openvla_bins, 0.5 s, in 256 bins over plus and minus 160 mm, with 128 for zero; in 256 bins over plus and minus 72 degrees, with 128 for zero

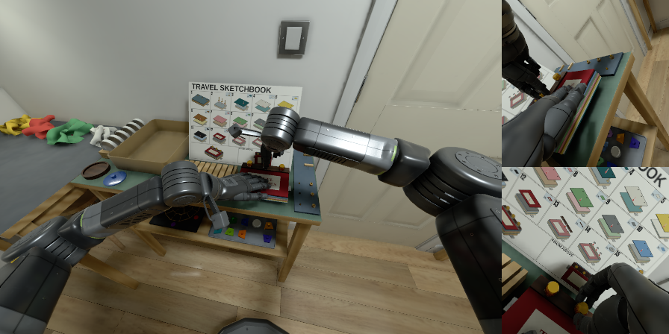R 51 -12 566, -4 73 69, 11 -68 72, 11, tips 15 34 124, 24 60 125, 6 60 125, -10 40 59, -21 40 53. L -25 118 499, 10 67 74, -77 52 -37, 30, tips 56 -104 75, 27 -143 96, 4 -153 102, -18 -145 98, -40 -123 85. Base. Head 4 33. Camera 1258, -1 -73 -68

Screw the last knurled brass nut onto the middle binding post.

127 127 128 128 148 146 41 125 116 131 129 135 130 129 134 130 128 128 129 128 128 129 127 128 128 128 128 128 39 128 128 128 128 128 128 128 128 128 128 128 128 128 128 128 128 128 128 128 128
